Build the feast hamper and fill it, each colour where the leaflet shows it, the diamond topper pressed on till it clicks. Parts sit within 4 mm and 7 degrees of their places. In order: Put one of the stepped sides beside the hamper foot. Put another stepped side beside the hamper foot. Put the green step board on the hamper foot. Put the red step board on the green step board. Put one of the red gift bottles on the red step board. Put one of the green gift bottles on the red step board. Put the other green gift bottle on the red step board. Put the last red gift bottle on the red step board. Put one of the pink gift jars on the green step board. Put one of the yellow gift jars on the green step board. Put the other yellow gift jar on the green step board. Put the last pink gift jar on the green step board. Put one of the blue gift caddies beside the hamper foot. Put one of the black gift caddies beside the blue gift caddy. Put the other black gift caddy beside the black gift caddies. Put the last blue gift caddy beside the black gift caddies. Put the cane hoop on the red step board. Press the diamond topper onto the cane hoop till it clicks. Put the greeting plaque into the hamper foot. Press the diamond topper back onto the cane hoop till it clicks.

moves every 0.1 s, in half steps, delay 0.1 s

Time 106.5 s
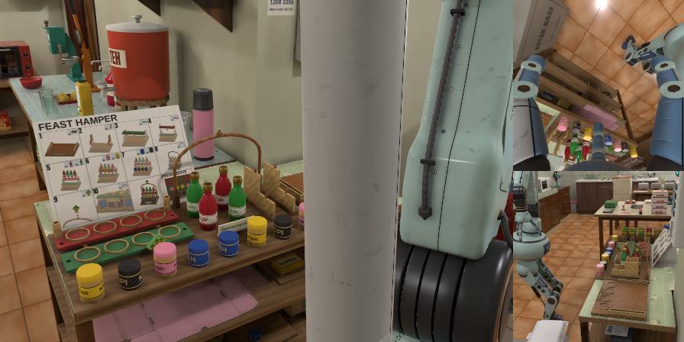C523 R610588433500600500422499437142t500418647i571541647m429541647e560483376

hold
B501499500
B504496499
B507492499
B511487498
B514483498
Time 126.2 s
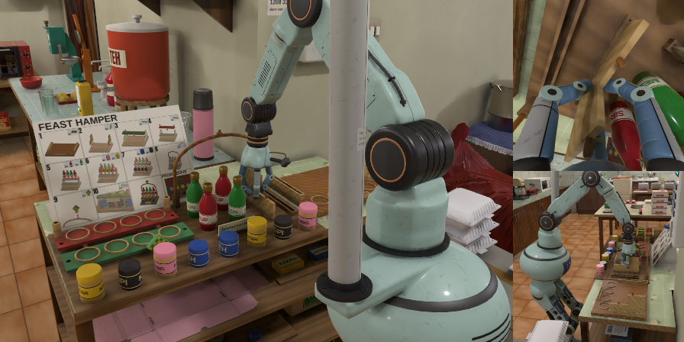C523 R502642541500600500416499446017t500483647i513507647m485509647e531509499

Rt500505500i497498500m505497500
Rt500500499i500499499m506497499
Rm506496499
Rm506496499
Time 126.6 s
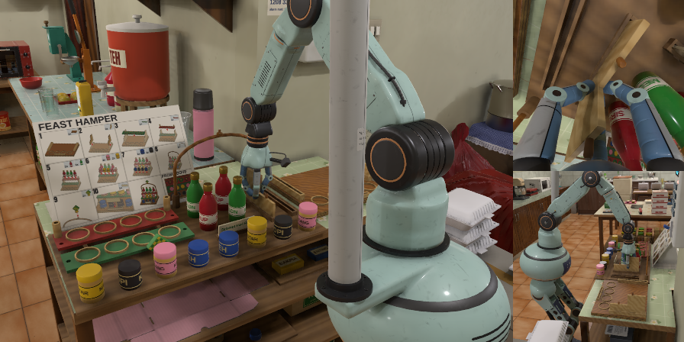C523 R502642541500600500416499446010t500485648i510507648m490507648e531509499

Rt500502499i498499499m502498499
Rt500513494i486492492m513492491
Rt500523488i474485481m524485480
Rt500529481i469481472m530481470
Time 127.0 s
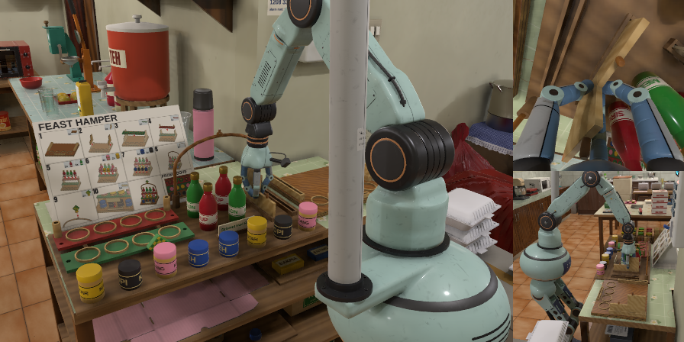C523 R502643541500600500416499446005t500485647i508505646m494505647e531509499

Rt500527482i471482473m529481471
Rm529481471
R500496500
R500480500t500526483
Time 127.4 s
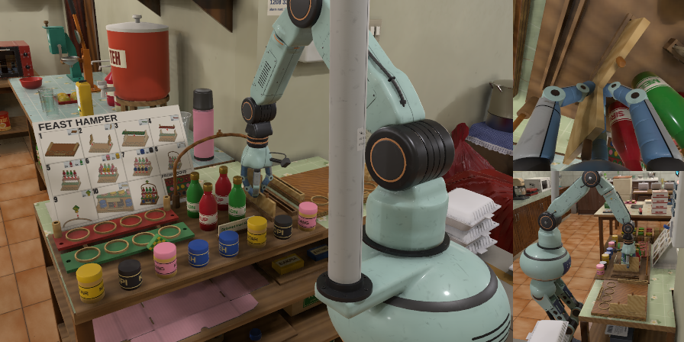C523 R502643541500600500416499446002t500487646i506505645m496505645e531509499

R504464502
R517460515
R536464532498500499500
R554472548494500499500
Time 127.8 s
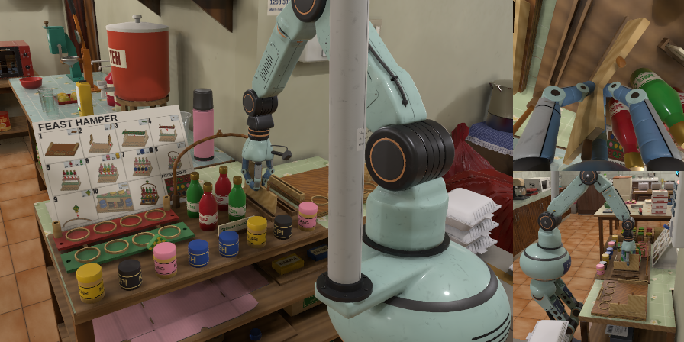C523 R504636542499600500416499446002t500487646i506505645m496505645e534506497

R567476561491500500500
R575480570491500500500
R569484571492500498500
R554492575494500499500
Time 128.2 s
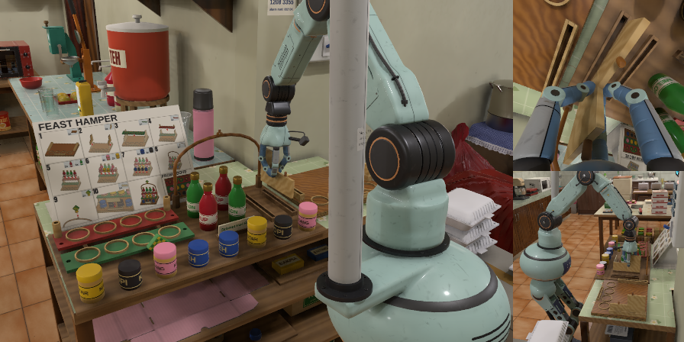C523 R517631554499600494416496446002t500487646i506505645m496505645e542506502

R535500576494500499500
R512506560
R496508538
R493506519
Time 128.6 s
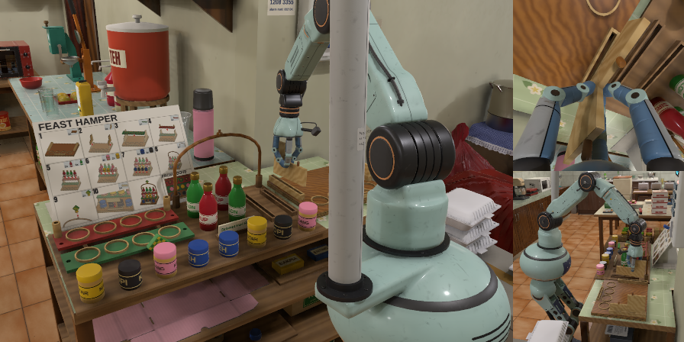C523 R525630569500599489416494447002t500487646i506505645m496505645e545514511

R497502505500500500500
hold
hold
R498500499
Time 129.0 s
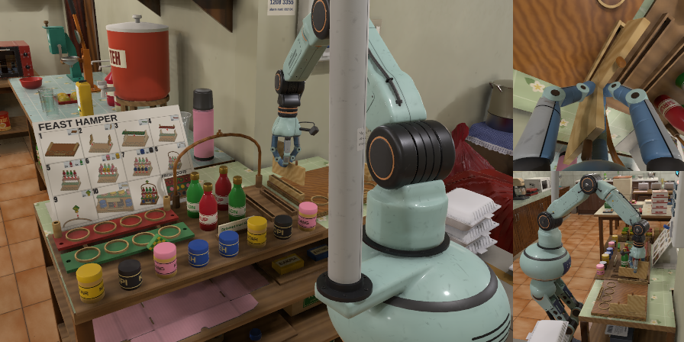C523 R525631572500599489416494447002t500487646i506505645m496505645e545516512

R499504497502500501500
R498508495504502500500
R498510495504502500500
R499510497
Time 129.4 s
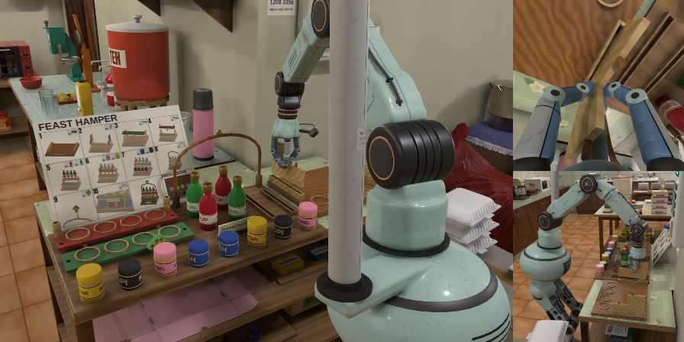C523 R524632571499600491415495447002t500487646i506505645m496505645e545515512

R500510500502500501500
R500510500
R500508500
R502506501
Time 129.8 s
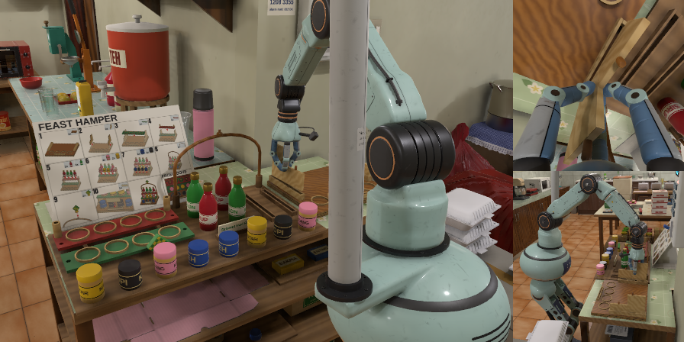C523 R524634571499600492415495447002t500487646i506505645m496505645e545516512

R503502504
R503502504
R503502504
R498504504
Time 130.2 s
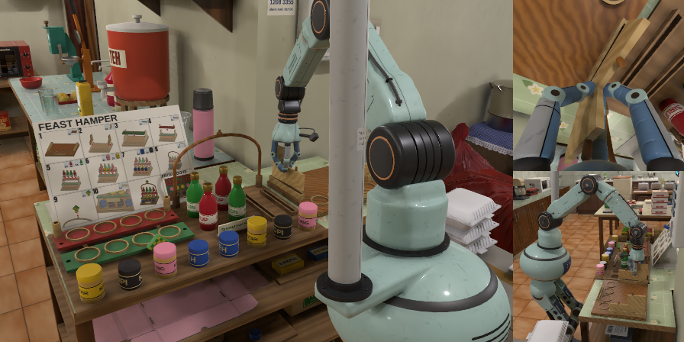C523 R525635572499600492415495447002t500487646i506505645m496505645e545517513

R494504504503500499500
R493506501507500499500
R496506495511500501500
R499508493511500501500
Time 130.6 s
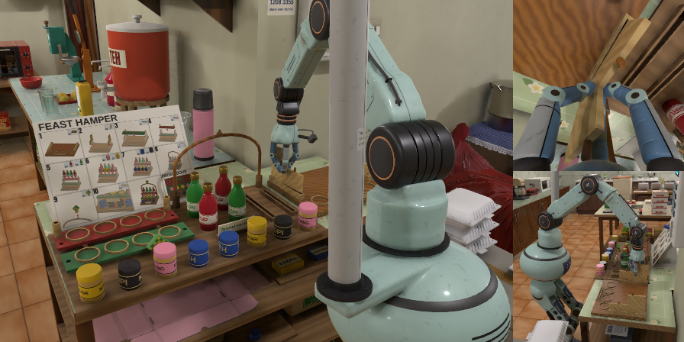C523 R524636572499600496415497447002t500487646i506505645m496505645e544517513

R499508493509500500500
R500510496506500501500
R501510498
R501512498502500501500
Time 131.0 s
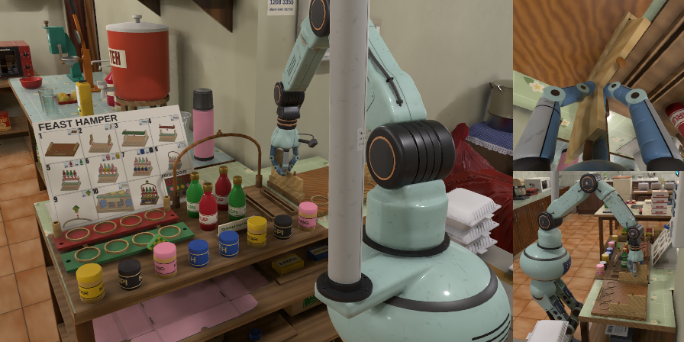C523 R524638571499600502415500447002t500487646i506505645m496505645e544515511

R499512497
R499512497
R500510500
hold
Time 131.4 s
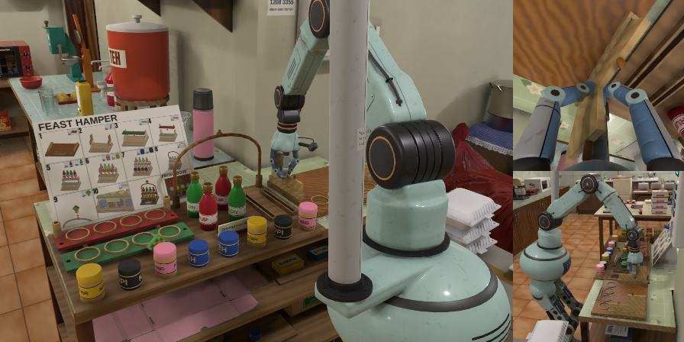C523 R524641571499600502415500447002t500487646i505505644m496505645e544516512

hold
Rt500523487i475484479m526483477
R501500498t500510495i489493493m512492492
Rt500499500i501500500m499500500
Rt500497500i502501500m498501500
R500500500t500496500i504502500m497502500
Rt500486500i514507501m485508500
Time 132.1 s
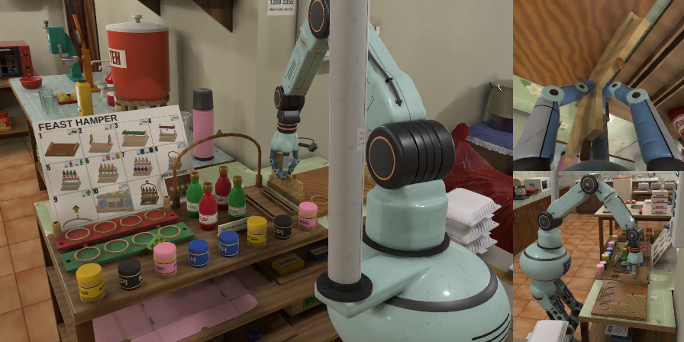C523 R524641571499600502415500447006t500484646i507506645m494506646e543516512

Rt500472499i524513501m474513500
R501498498t500468500i532518501m466518500
R504496493t500464500i536520501m464520500
R509492487t500467501i536520500m465520500
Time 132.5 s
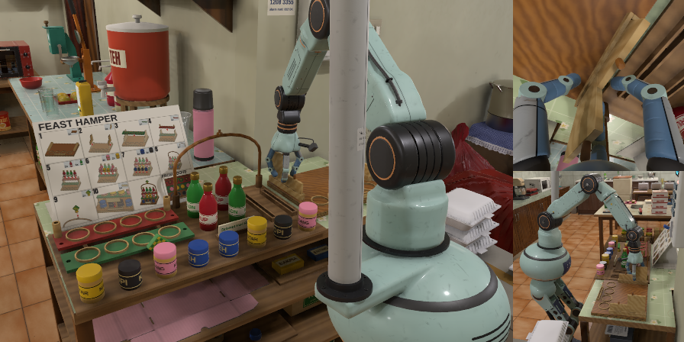C523 R524641571499600502415500447056t500459646i528517647m471517647e544516512

R514484478t500480500
R515476474t500489499
R517466475
R514462480
